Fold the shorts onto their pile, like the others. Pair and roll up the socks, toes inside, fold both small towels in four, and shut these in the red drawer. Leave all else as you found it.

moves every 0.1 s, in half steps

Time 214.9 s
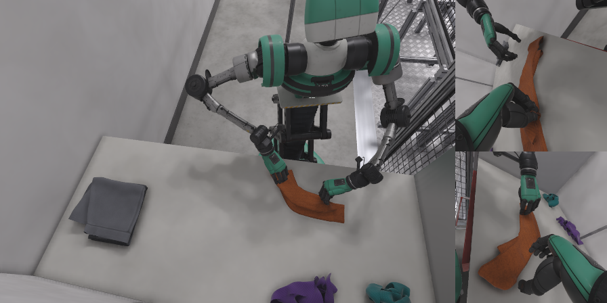C560 R535758368500600500563500422062t515508624i521585625m504585625r488586622l472588609e456698441 L587769341489594468598504479000t514459625i523447626m504447627r487453622l473451609e663732416

R503500507t500502500i500497500m500498500r500498500l500499500
R508502513500502500500t500507500i500492500m500492500r500493500l500493500
R511506520500506500500t500511500i500488500m500488500r500488500l500489500
R512508526500508500500t500511500i500495500m500490500r500489500l500490499
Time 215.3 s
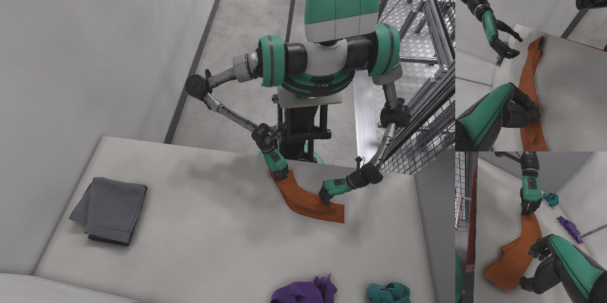C560 R537759371500600500560500420045t515516625i521576625m504576625r488577622l472579610e456698442 L587769341489594468598504479000t514459625i523447626m504447627r487453622l473451609e663732416

R512512528500508500500t500503500i500495500m500496500r500495500l500497500
R512514528500508500500t500503500m500498500r500498500l500498500
R510518528502508500500t500502499
R506520525500510500500t501516497i500493499m500496499
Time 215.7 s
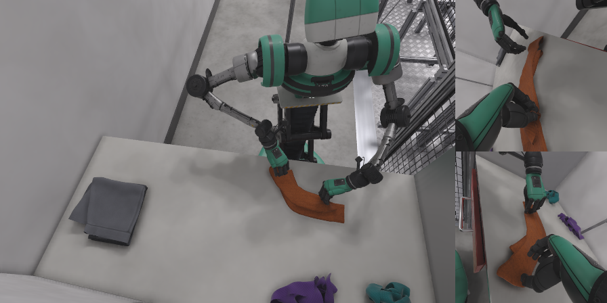C560 R539763377500600500556500417037t515521624i521572625m504573625r488573622l472575609e456700445 L587769341489594468598504479000t514459625i523447626m504447627r487453622l473451609e663732416

R505522523500510500500t500502500i500499500m499500500
R503524521500510500500t501511498i500494499m500497500
R500526516500508500500t499493502i500503501m500501501
R498524512500508500500t499494501
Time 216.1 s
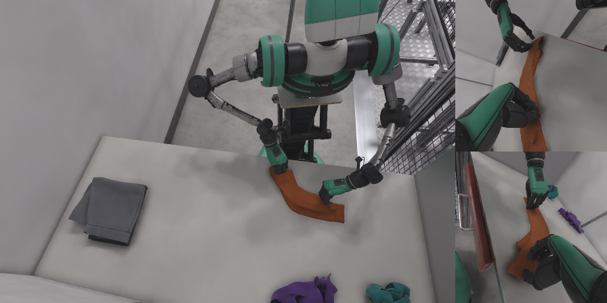C560 R539768381500600500550500413029t515526624i521570625m504571625r488573622l472575609e457703448 L587769341489594468598504479000t514459625i523447626m504447627r487453622l473451609e663732416

R497518506
R497512504500504500500t500497500m500501500
hold
hold
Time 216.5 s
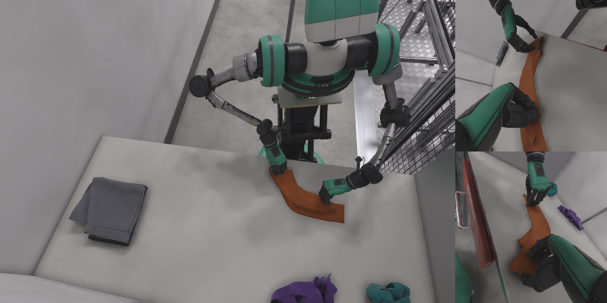C560 R539770382500600500548500412036t515521624i521572626m504572625r488573622l472575609e458705450 L587769341489594468598504479000t514459625i523447626m504447627r487453622l473451609e663732416

hold
R502500500
R502502500
R500504500
R500506500
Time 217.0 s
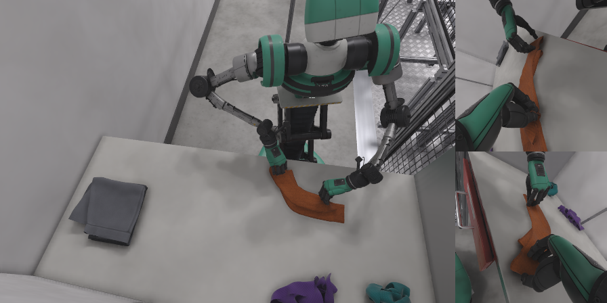C560 R539771382500600500548500412036t515521624i521572626m504572625r488573622l472575609e458705450 L587769341489594468598504479000t514459625i523447626m504447627r487453622l473451609e663732416

R500506500
R500504500
R500504500
R500506500
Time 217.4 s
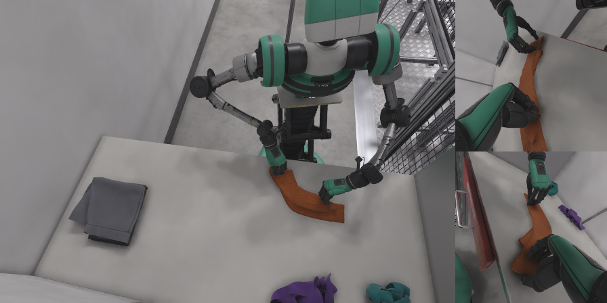C560 R539772382500600500548500412036t515521624i521572626m504572625r488573622l472575609e458706450 L587769341489594468598504479000t514459625i523447626m504447627r487453622l473451609e663732416

R500506500
R500504500
R500504500
hold
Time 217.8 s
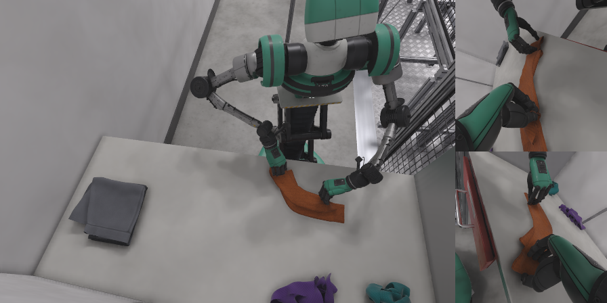C560 R539773382500600500548500412036t515521624i521572626m504572625r488573622l472575609e459707451 L587769341489594468598504479000t514459625i523447626m504447627r487453622l473451609e663732416

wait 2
R500502502i500500499
R500504502
hold
R500504500i500501500
hold
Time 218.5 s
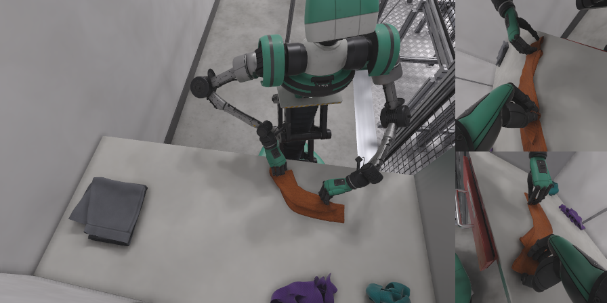C560 R539773382500600499548499412036t515521624i521572625m504572625r488573622l472575609e459707451 L587769341489594468598504479000t514459625i523447626m504447627r487453622l473451609e663732416

hold
Rt500502500i500500501m500499501r500497500l500498500
Rt500505500i500497501m500496501r500494500l500495500
R500504500i500496500
R500506498t500505500i500495500m500495500r500494500l500495500
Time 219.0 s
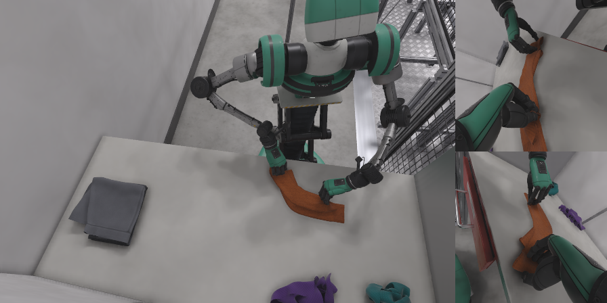C560 R539773381500600499548499412028t515525624i521569625m504568625r488568622l472571609e459707451 L587769341489594468598504479000t514459625i523447626m504447627r487453622l473451609e663732416

Rt500504500i500494500m500495500r500494500l500495500
R500504500t500504500m500495500r500494500l500495500
R500504500t500504500i500495500m500495500r500494499l500494500
R500506498t500504500i500494500m500495500r500494499l500494500
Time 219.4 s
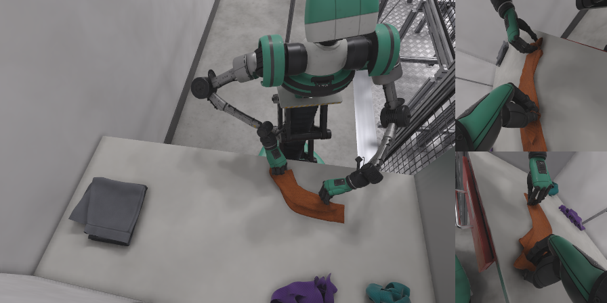C560 R539773381500600499548499412018t515530624i521563626m504563625r488560622l472564609e459708451 L587769341489594468598504479000t514459625i523447626m504447627r487453622l473451609e663732416

Rt500504500i500494500m500495500r500495500l500494500
R500506500t500504500i500494500m500495500r500496500l500494500
R500506500t500505500i500494500m500495500r500496500l501494500
Rt500505500i500494500m500495500r500495500l501494500
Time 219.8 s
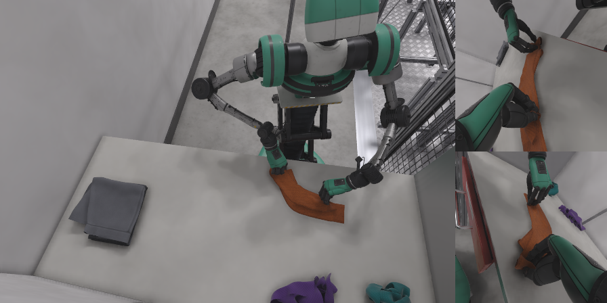C560 R540773380500600499548499412007t515535625i521556626m504557625r488555622l472556610e460709451 L587769341489594468598504479000t514459625i523447626m504447627r487453622l473451609e663732416

R500506500t500505500i500494500m500495500r500495500l500494500
Rt500506500i500493499m500495500r500495500l500494500
R498506500t500507499i500492498m500495500r500495500
R498504502t500504499i500495499m500494500
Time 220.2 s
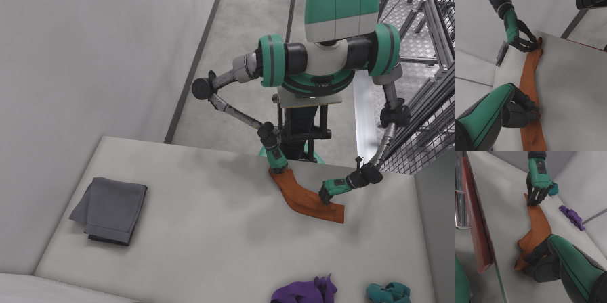C560 R540773380500600499548499412003t515535626i521553626m504553626r488549622l472550610e460709450 L587769341489594468598505479000t514459625i523447626m504447627r487453622l473451609e663732416

Rt500507498m500499499
R498506502t501521493i499489496m500496497
Rt503536485i498483492m501493495
Rt506545476i497476488m501489494
hold
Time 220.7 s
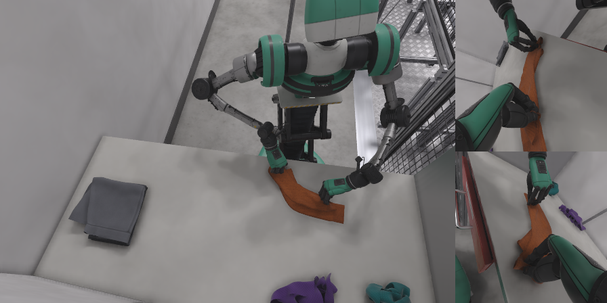C560 R540773380500600500548500412001t515536626i522551626m505552625r488548622l472549610e460709450 L587769341489594468598504479000t514459625i523447626m504447627r487453622l473451609e663732416

hold
hold
R498504500494500497500 L500492498
R498502502489500494500 L500484498
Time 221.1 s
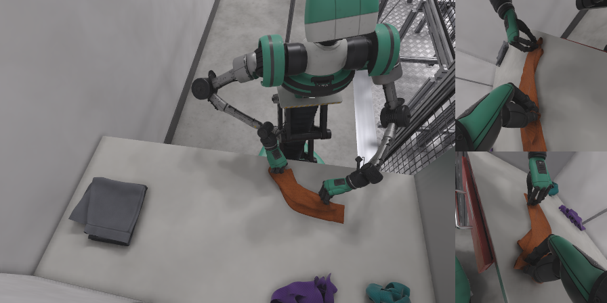C560 R540773380501600498548498412001t516537625i522552626m505552625r488548622l472549610e459709451 L587769341489594468598504479000t514459625i523447626m504447627r487453622l473451609e663732416

R498500502481502489500 L502474498
R498496502476502486500 L504468501
R498490502472502484500t505543477 L504466499500502502500
R500484502470502483500 L507466497
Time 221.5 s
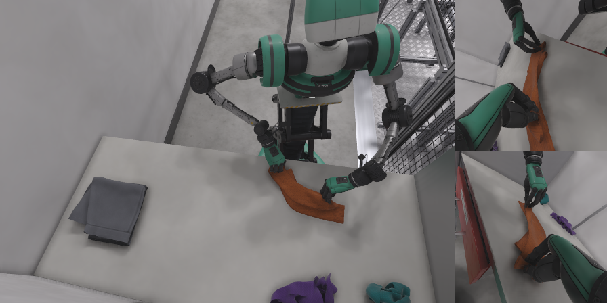C560 R540772380510598483546480414000t516537625i522553626m505552625r488548622l472549610e459706459 L588763341488594468597505478000t514459625i523447626m504447627r487453622l473451609e665730415

R500480500472502485500m500488494 L509466495
R500480500474502488500 L511466494
R500478498474504488500 L511474492
R501474494476506488500 L514482490
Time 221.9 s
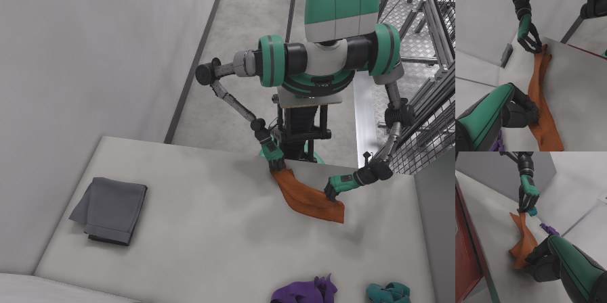C560 R540767379519591464542460419000t515538625i522553626m503553626r488548622l472549610e464709474 L590756340488594468597505478000t514459625i523447626m504447627r487453622l473451609e666728413

R504470490479506489500t505543477 L514490490
R506470487483504491500 L514496490
R509474483483506493500 L514498488
R510480477485508494500 L517498484
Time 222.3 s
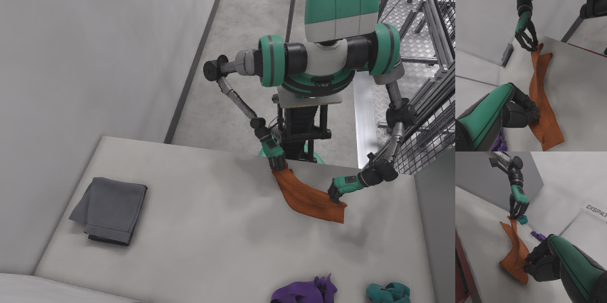C560 R542761376523584452536447424000t515538625i522554627m503553626r488548622l472549610e472714483 L593755337488594468597505478000t514459625i523447626m504447627r487453622l473451609e666727412

R512486474489508494500m502487493 L517498484
R515490472491506495500 L516498486
R515496472494504497500 L514498488
R512498476496504497500 L512498490
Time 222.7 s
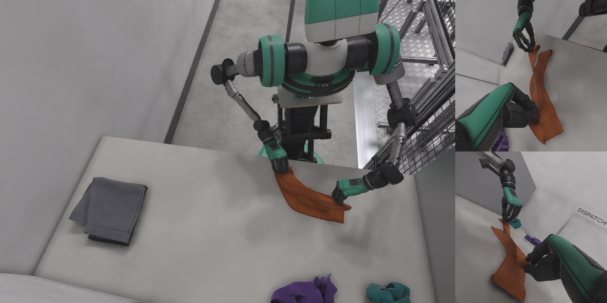C560 R544759370523580445531440426000t515538625i522554627m504553626r488548622l472549610e479721483 L596755334488594468597505478000t514459625i523447626m504447627r487453622l473451609e667726411

R509498481496504499500 L507500493
R506498489 L505500495
R503500494
hold
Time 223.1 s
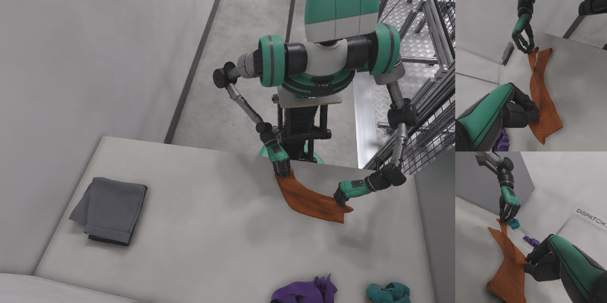C560 R546759367522579443529439426000t515538625i522554627m504553626r488548622l472549610e481725482 L597755333488594468597505478000t514459625i523447626m504447627r487453622l473451609e667726411

R500500500500500498500
hold
hold
hold
R497492495 L497492495
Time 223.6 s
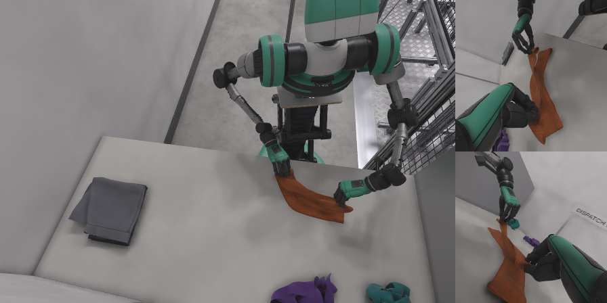C560 R546759367523579443529439426000t515538625i522554627m504553626r488548622l472549610e481725482 L597755333488594468597505478000t514459625i523447626m504447627r487453622l473451609e667726411

R494482489 L493484491500498500500
R489472482502500502500e463486464 L487474482
R484468475504500503500 L481470477
R477470468 L476472470
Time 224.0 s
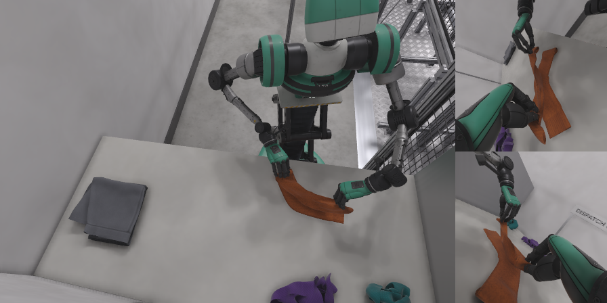C560 R544754364522580444530440426000t515538625i522554627m504553626r488548622l472549610e474722475 L595750330488594468598505479000t514459625i523447626m504447627r487453622l473451609e664724407

R473476465502502500500 L473478467
R471482467502502500500 L469484467
R469484467 L469488467
R470490469 L470492469
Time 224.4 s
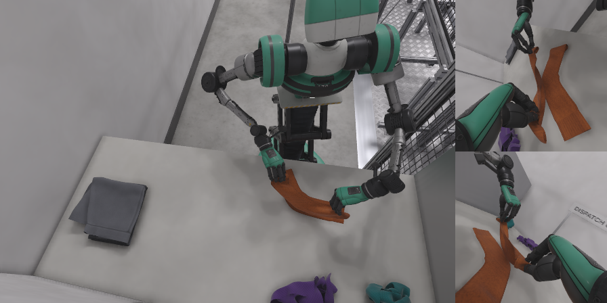C560 R538750357522581445529441425000t515538625i522554627m504553626r488548622l472549610e468718468 L588747323488594468598505479000t514459625i523447626m504447627r487453622l473451609e657720400

R474494474 L476494474
R479496480 L481496481
R486498488 L486496488
R493498495 L493498495
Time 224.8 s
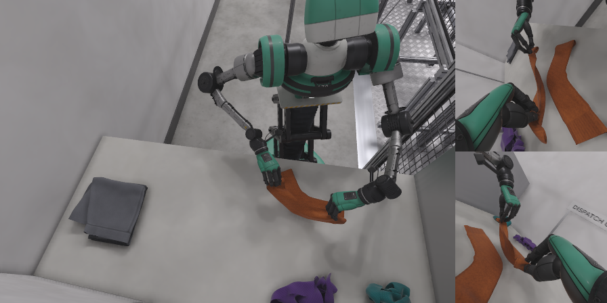C560 R533749352522581445529441425000t515538625i522554627m504553626r488548622l472549610e465715464 L584746319488594468598505479000t514459625i523447626m504447627r487453622l473451609e652718397

L498500498
R500498500
R500500500
hold
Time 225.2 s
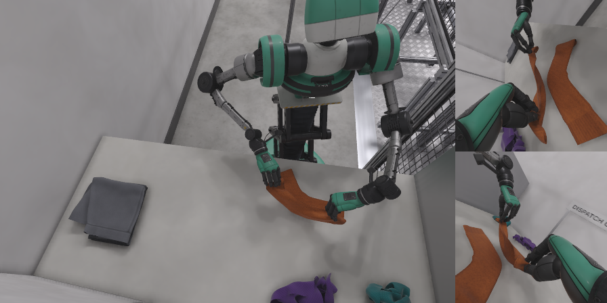C560 R533749352522581445529441425000t515538625i522554627m504553626r488548622l472549610e465715464 L584746318488594468598505479000t514459625i523447626m504447627r487453622l473451609e652718397

hold
hold
R500508500 L500506500
R502518500 L502516500500500498500
R502528500 L502528502
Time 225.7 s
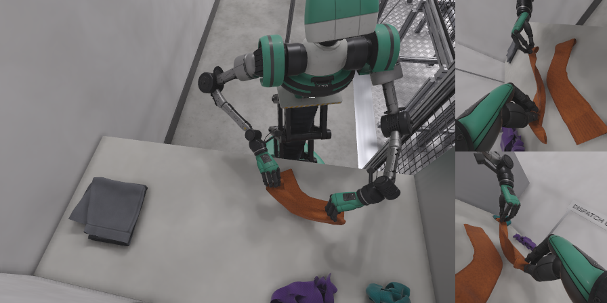C560 R533751352522581445529441425000t515538625i522554627m504553626r488548622l472549610e466716465 L584747318488594468598505479000t514459625i523447626m504447627r487453622l473451609e652718397

R502534502 L501536504
R505536507 L503540509
R508534511 L506538511
R515528521 L513532518
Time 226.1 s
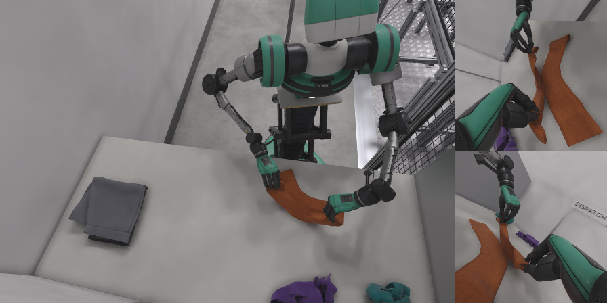C560 R534758353522581445529441425000t515538625i522554627m504553626r488548622l472549610e470721467 L584755320489594468598504479000t514459625i523447626m504447627r487453622l473451609e652721399

R518524527 L516526525
R522518530 L518524527
R522516530 L518524527
R520516529 L518524529
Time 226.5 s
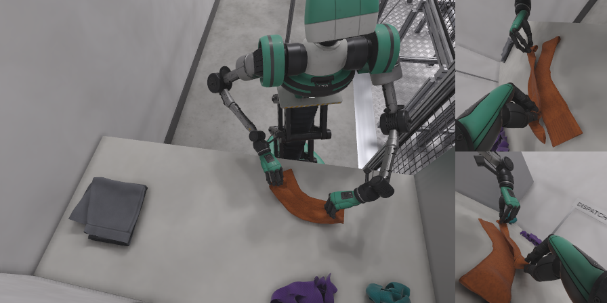C560 R538762359522581445529441425000t515538625i522554627m504553626r488548622l472549610e475724473 L588761325489594467598504479000t514459625i523447626m504447627r487453622l473451609e657725404

R519518531 L518522529
R521516532 L518522529
R524514530 L518522529
R520510527 L516520529
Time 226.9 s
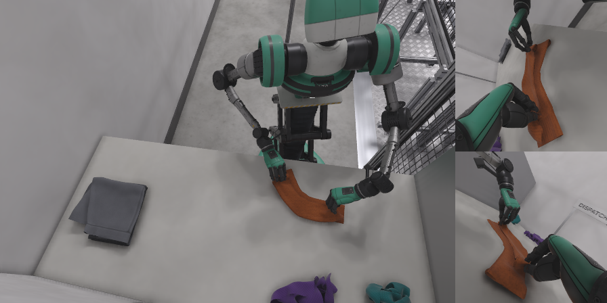C560 R542766365522581445529441425000t515538625i522554627m504553626r488548622l472549610e481726480 L592765331489594468598504479000t514459625i523447626m504447627r487453622l473451609e661728410

R516510525 L515516523
R513508518 L511512518
R510504512 L508510513
R505502505
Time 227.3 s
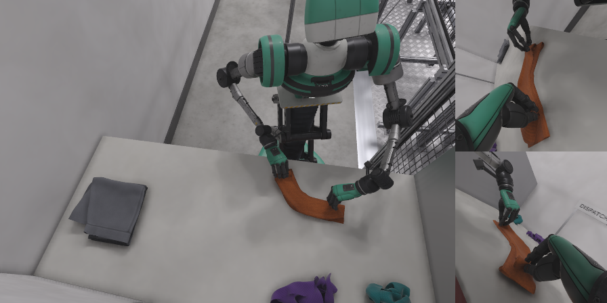C560 R545767369522581445529441425000t515538625i522554627m504553626r488548622l472549610e485726485 L594768335489594467598504479000t514459625i523447626m504447627r487453622l473451609e664730414

R502500502
hold
hold
R500498502504500503500 L500500502
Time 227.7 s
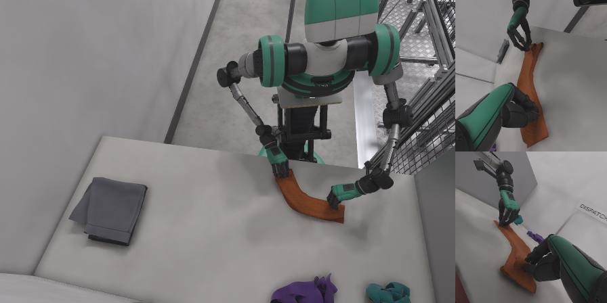C560 R545768369522581445529441425000t515538625i522554627m504553626r488548622l472549610e485726485 L594768335489594468598504479000t514459625i523447626m504447627r487453622l473451609e664730414

R501498504508500503500 L502500502
R501498504512502504500 L502502502
R501498506515504506500e466488470 L501502504
R501498506517504507500 L501502504
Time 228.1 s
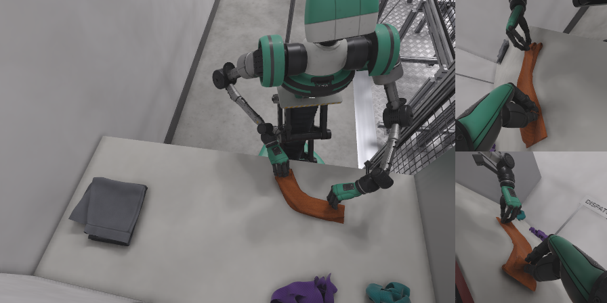C560 R546767371517586453530449419000t515538625i522554627m504553626r488548622l472549610e480725481 L595769336489594468598504479000t514459625i523447626m504447627r487453622l473451609e665730414

R501498508519504507500 L503502505
R501500508517504507500
R501498506513502506500 L502502502500500502500
R499498504512502504500 L502502502
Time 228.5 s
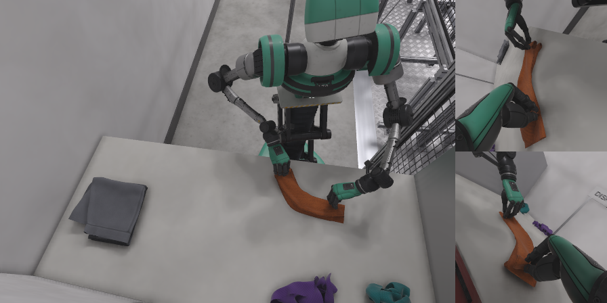C560 R545768372513592462530460413000t515538625i522553627m504553626r488548622l472549610e475723475 L595769336488594468598505479000t514459625i523447626m504447627r487453622l473451609e665730415

R499498504508500503500
R500500502504500503500
hold
hold
hold
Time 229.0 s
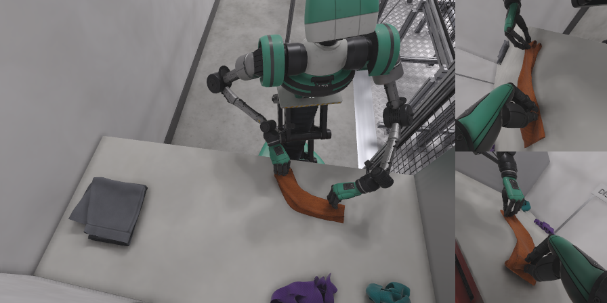C560 R545768373511593464530463412000t515538625i522553627m504553626r488548622l472549610e474723473 L595770336488594468598505479000t514459625i523447626m504447627r487453622l473451609e665730415

R500500500500502498500t504537480i497478489m500490494r499501500l499502500 Lt503481493i498510496m500507496r500498500l499498501
Rt502515493i499495497m500503498r499508500l497511501 Lt502496497i498499499m500497498r499489501l497490502
R500498500t500488499i499515499m500518499r499527502l498522501 L500498502t501512499i499486500m500488500r499477502l499482501
Rt500477500i499521499m501522500r499529501l500523500 Lt501518499i499483499m500484499r499479500l500480500
